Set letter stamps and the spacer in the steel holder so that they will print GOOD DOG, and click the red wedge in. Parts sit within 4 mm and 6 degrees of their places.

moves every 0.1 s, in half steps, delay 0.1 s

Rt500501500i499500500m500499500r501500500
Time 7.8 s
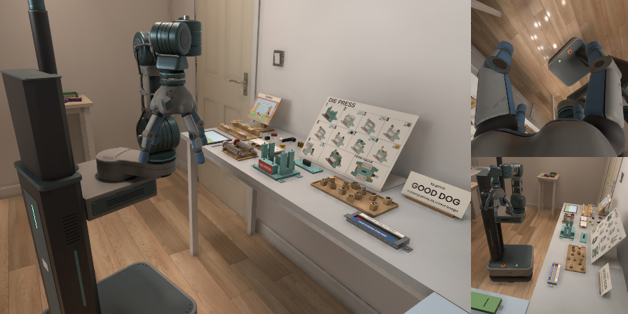C520 R463569447500600500427500568160t500407658i593500658m500593658r407500658e438513507

Rt500512501i497500500m500497500r503500500
Rt500533506i476500507m500476507r514500504
Rt500535505i476500506m500476506r515500504
Rt500532500i475500505m500476505r515500503
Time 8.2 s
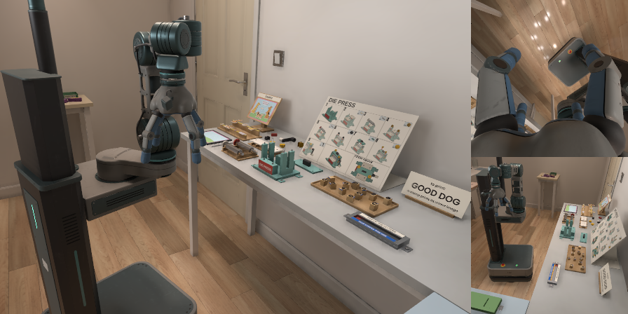C520 R463569447500600500427500568135t500428662i582500661m500582661r414500659e438513507

Rt500521496i475500502m500485501r511500501
Rt500515495i475500501m500488500r509500500
Ri475500499m500490499r509500500
Ri476500497m500491498r509500499
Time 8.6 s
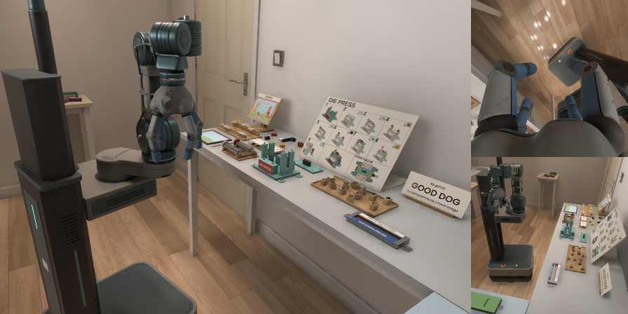C520 R463569447500600500427500568086t500456658i552500665m500561664r428500661e438513507

Ri476500495m500491498r509500499
Ri477500494m500492498r509500499
Ri477500492m500491497r508500498
Ri478500491m500492497r508500498
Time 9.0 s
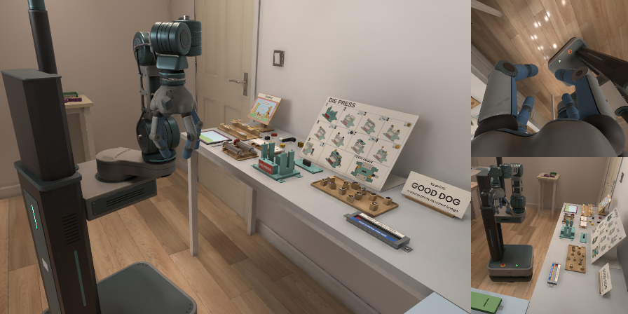C520 R463569447500600500427500568074t500458658i524500659m500551661r439500660e438513507

Ri479500489m500492497r508500498
Ri480500488m500494498r506500498 B500500497
Ri481500487 B500500490
Ri482500485m500498499 B500500479
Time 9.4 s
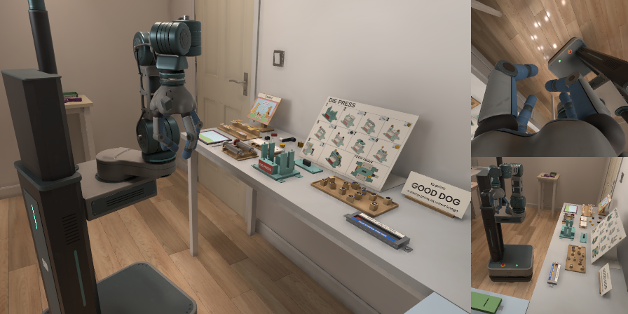C520 R463569447500600500427500569065t500458658i499500647m500542658r447500658e438513507

Ri484500484 B500500469
Ri487500485 B500500460
R499500498i491500487 B500500451
Ri494500489 B500500444
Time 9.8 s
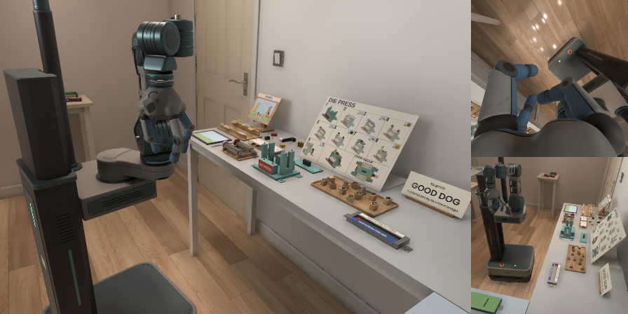C520 R456569439500600500435500576063t500458658i481500630m500541657r449500657e438513503

Ri497500491 B500500437
Ri498500492 B500500432
R498500501i499500492 B500500427
Ri499500492 B500500424
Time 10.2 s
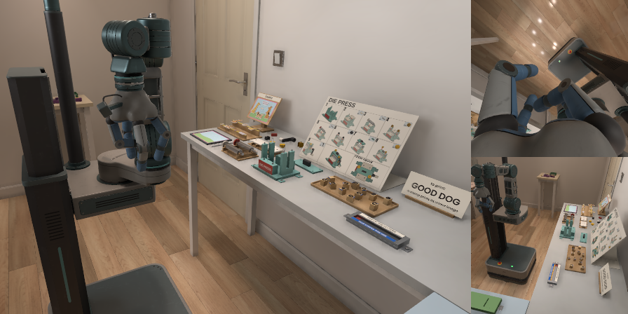C520 R441569427500600500451500587063t500458658i476500618m500541657r449500657e436513493

Ri499500492 B500500422
Ri500500492 B500500421
Ri500500492 B500500421
Ri500500492 B500500423
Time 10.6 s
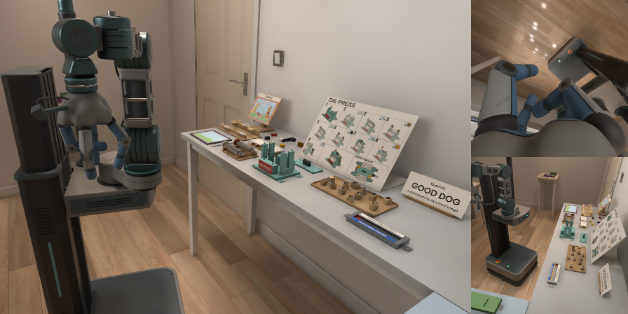C520 R420569417500600500474500596063t500458658i476500609m500541657r449500657e431513482

Ri501500492 B500500427
Ri501500493 B500500431
B500500437
B500500444
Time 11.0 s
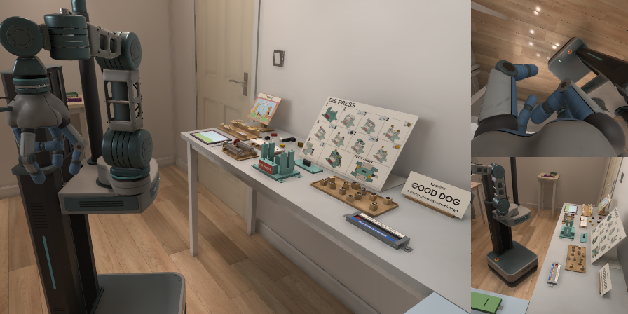C520 R399569412500600500496500600063t500458658i476500600m500541657r449500657e424513473

B500500451
B500500459
R502500499 B500500469
B500500479
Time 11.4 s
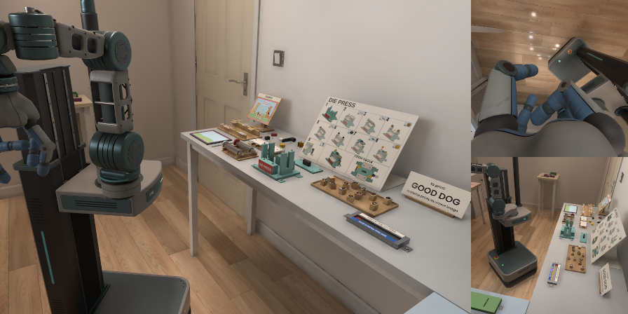C520 R385569411500600500510500599063t500458658i477500598m500541657r449500657e418513468

B500500489
B502500498
B510500508
R503500501 B521500518
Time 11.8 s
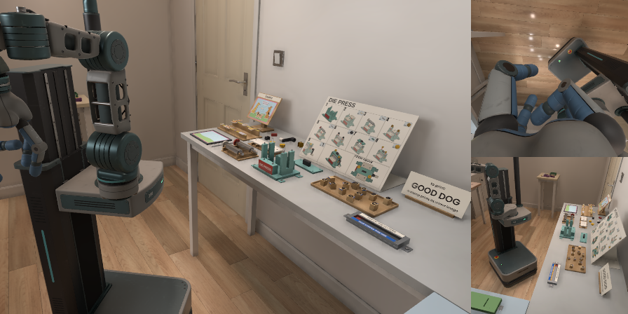C520 R384569411500600500512500599063t500458658i477500598m500541657r449500657e419513466

B532501527
R506500500 B542501535
B550502540
B556502545
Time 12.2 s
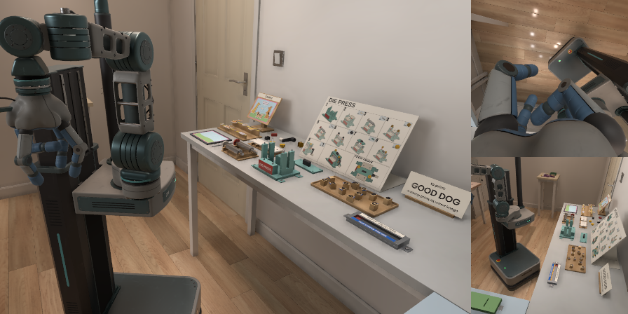C520 R413569410500600500502500600063t500458658i477500598m500541657r449500657e441513468

B561503549
B564503550
B564503550
B562503547
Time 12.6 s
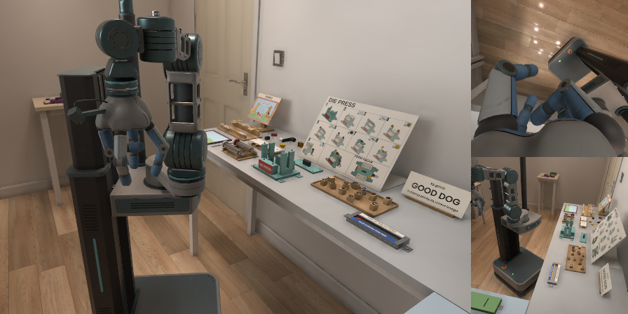C520 R450569412500600500488500599063t500458658i477500598m500541657r449500657e466513473

B558503545
B552502540
B544502533
B535501526
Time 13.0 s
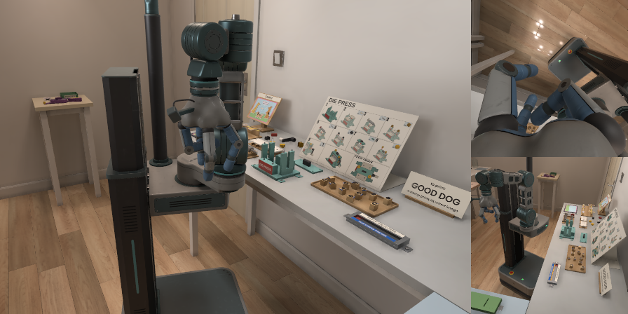C520 R491569421500600500474500597063t500458658i477500598m500541657r449500657e501513485

B524501518
R496498500 B513501509
hold
hold
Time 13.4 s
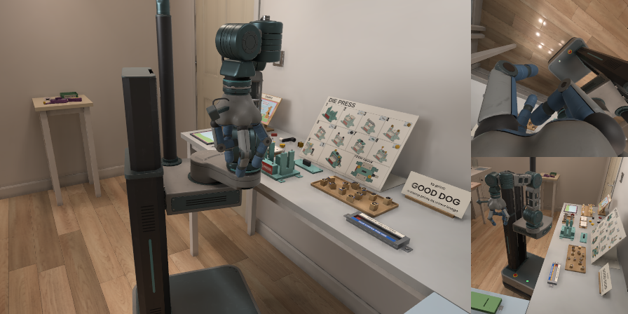C520 R501569424500600500471500596063t500458658i477500598m500541657r449500657e508513489

hold
hold
Rt500512500m500488500r512500500 B500500500
Rt500519500m500490502r509500503
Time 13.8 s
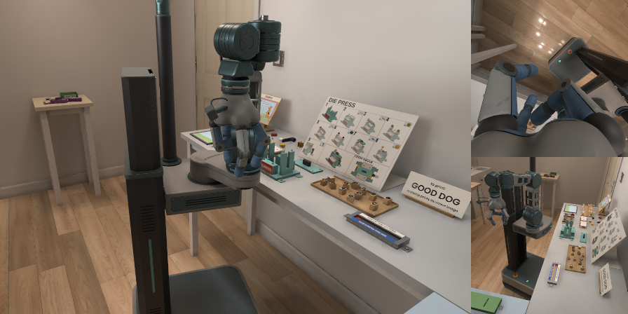C520 R500569424500600500471500596063t500459658i477500598m500541657r449500657e508513489

Rt500517500m500489501r517500499
Rm500488500r522500494
Rr522500493
Rr521500492
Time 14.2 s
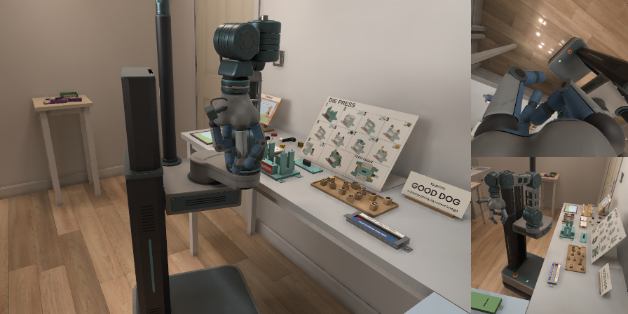C520 R500569424500600500471500596030t500477658i477500598m500526658r470500656e508513489

Rr520500490
Rr519500489
Rr518500488
Rr517500486
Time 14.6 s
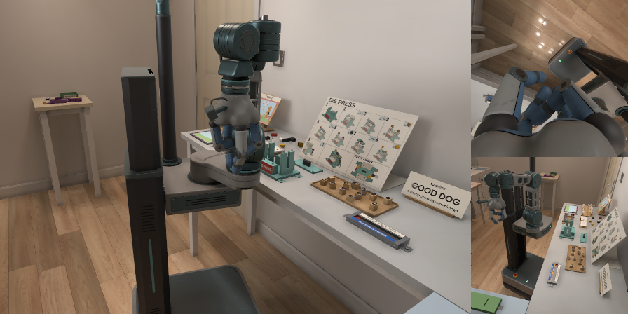C520 R500569424500600500471500596025t500478658i477500598m500522658r496500643e508513489

Rr516500485
Rr515500484
Rr513500484
R504500499500498500500r512500483
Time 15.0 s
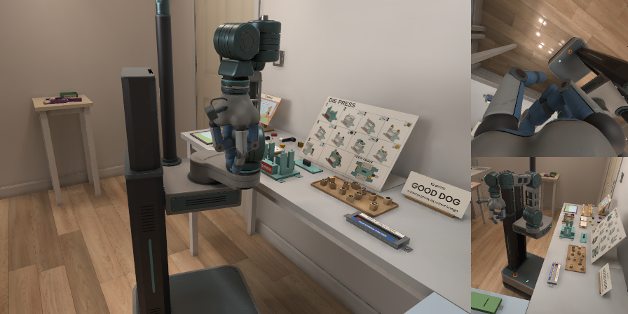C520 R500569424500600500471500596025t500478658i477500597m500522658r512500628e508513489

R513502495500494500500r511500482
R527504492501486502500r510500482
R542506488501478502500e502500495
R556506484501472502500e502500493
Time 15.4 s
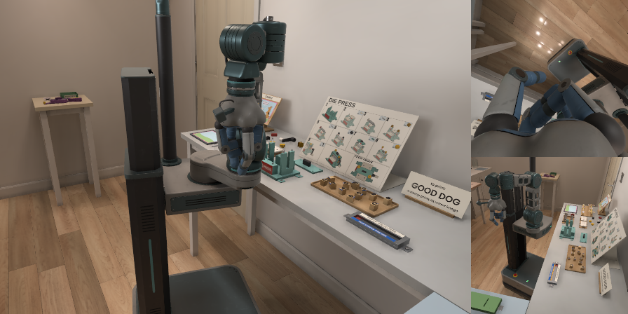C520 R504570423499600500464499593025t500478658i477500595m500522658r516500622e509513488

R571508485499464503500e505498491
R591508486499458503500e509500490
R609510492499452503500e513500489
R623510501499446503500e519500488
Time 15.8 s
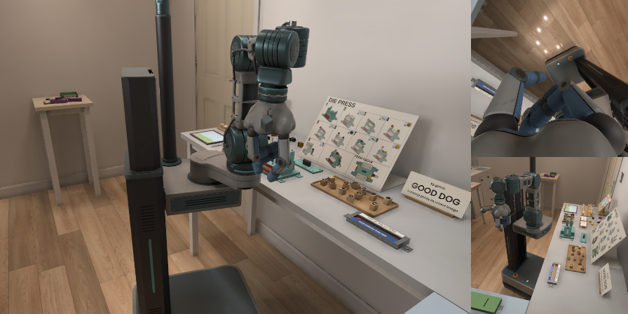C520 R524573420496600500436497577025t500478658i477500594m500522658r516500622e511513485

R637512515499440503500e522500491
R649514534499436503500e526500496
R656514553500434500500e530502499
R662514574499430498500e534504504
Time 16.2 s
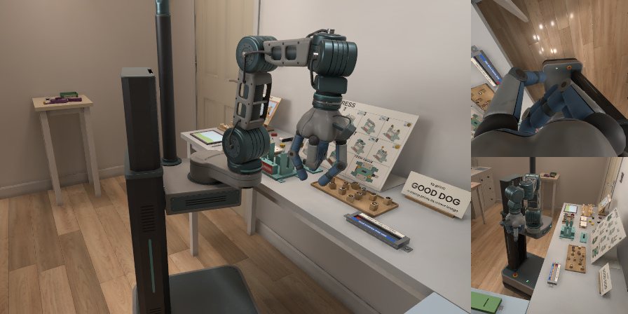C520 R550576425494600498411495546025t500478658i477500594m500522658r516500622e515513483

R661518598499428498500e536504510
R653520623499428498500e536504516
R640520645501428497500e534504521
R623520665501428497500e532506526
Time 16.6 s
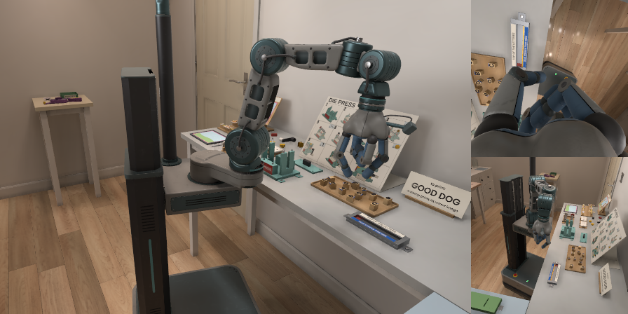C520 R583581447495600495400495495025t500478658i478500594m500522658r516500622e524514485

R602522677503430497500e529506530
R579522686505432496500e524506534
R556522686505434496500e520506535
R531522683506438498500e516506537
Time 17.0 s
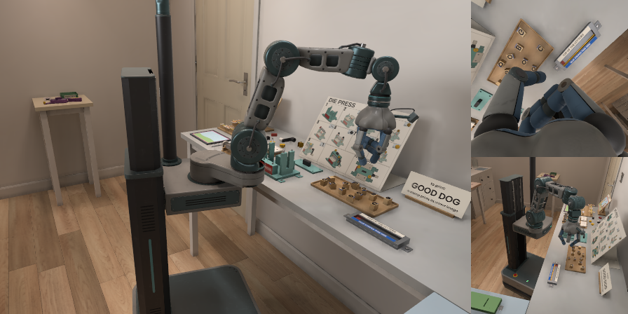C520 R604587490499600494419496442025t500478658i478500594m500522658r516500622e533516494

R510520674506444500500e514506535
R496520659506450500500e509506533
R485518641506456500500e505506530
R476514621506462500500e504506526
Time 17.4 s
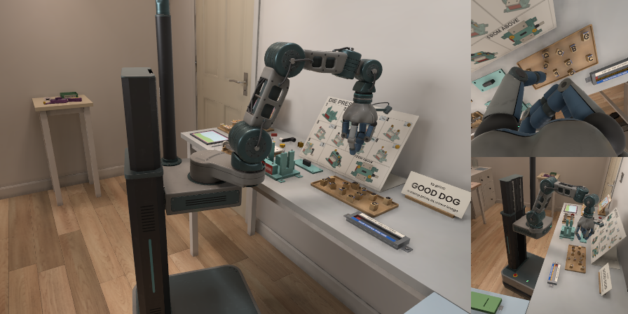C520 R604591521500600497443497418025t500478658i478500594m500522658r516500622e536517501

R475512596506470500500
R478510571504478500500
R482506548503484501500
R491502525
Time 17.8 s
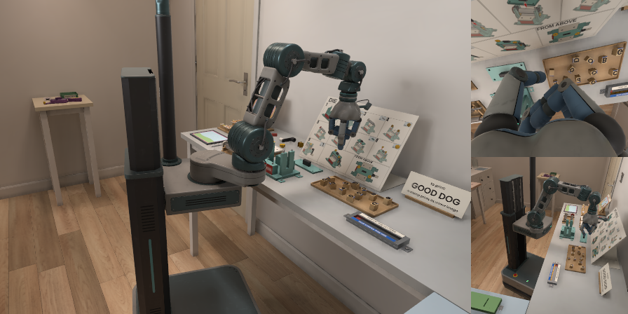C520 R599594541500600499462499407025t500478658i478500594m500522658r516500622e536518507

R497500508
hold
hold
R506504489502504499500
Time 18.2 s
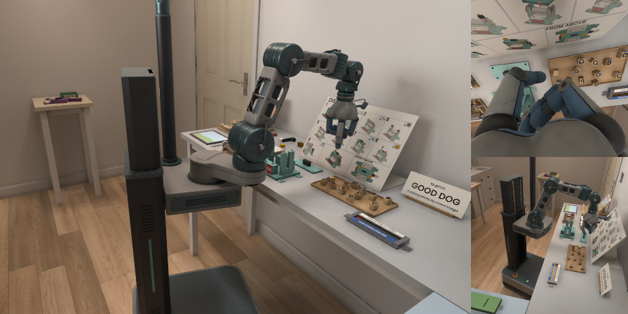C520 R598594542500600500463500407025t500478658i478500594m500522658r516500622e536518508

R516508474502510499500
R529516452501518502500
R541522435500526500500
R547528422500532500500e527518475
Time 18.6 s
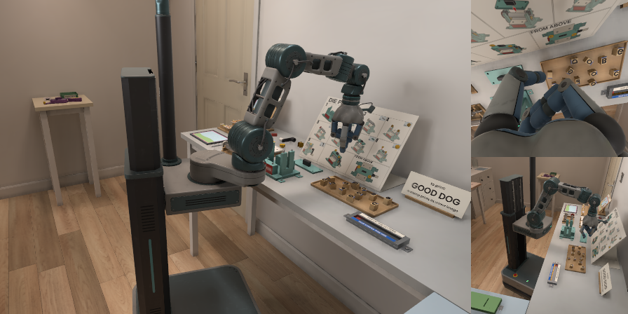C520 R604597533500600500452500412025t500478658i478500594m500522658r516500622e539519505

R549528416500532500500
R551528416500532500500
R551528418499534498500
R549528416499534498500
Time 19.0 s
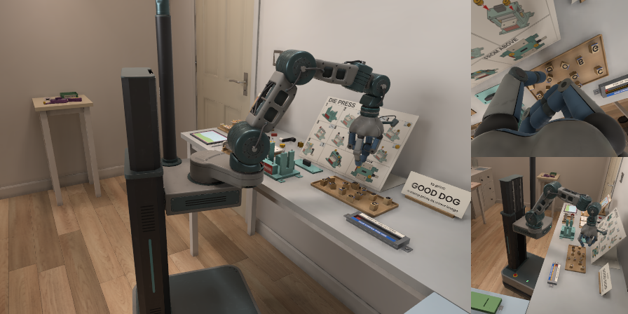C520 R615603515500600500432500427025t500478658i478500594m500522658r516500622e546524499

R549526416499532498500
R548526419500532500500
R542526428498530501500
R531530447497522499500
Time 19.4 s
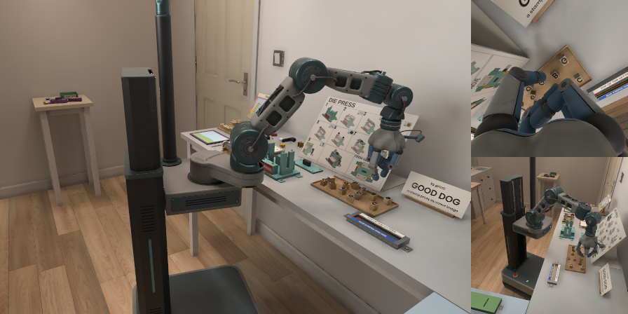C520 R624608499499600501418500443025t500478658i478500594m500522658r516500622e553528495

R519532471499512498500e518522485
R508524488
R502514495
R501506502
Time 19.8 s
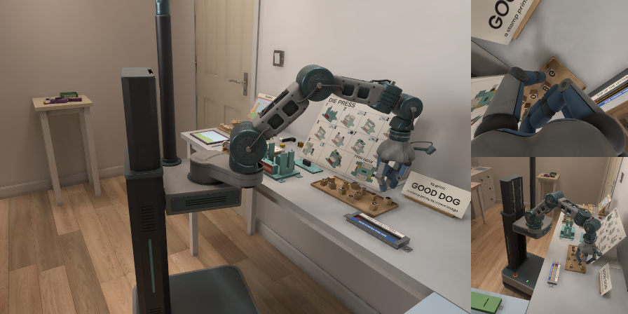C520 R628614493500600500413500450025t500478658i478500594m500522658r516500622e558532492

hold
hold
hold
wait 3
R502514493
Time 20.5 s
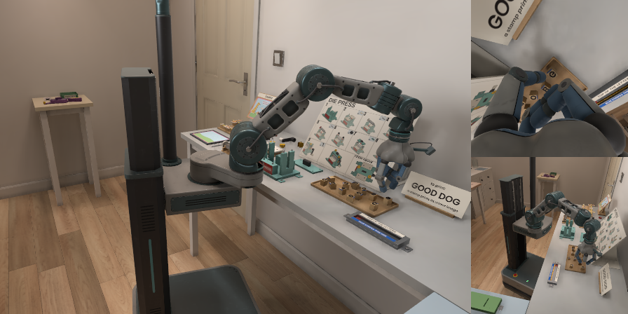C520 R628614494500600500414500450025t500478658i478500594m500522658r516500622e558532492

R506528487500502500500
R506536487
R502534495
R499526498
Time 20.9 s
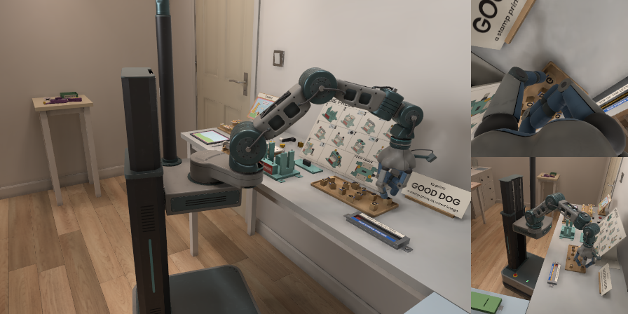C520 R629620492500600500413500450025t500478658i478500594m500522658r516500622e559534491

R500518500
R500508500
hold
hold
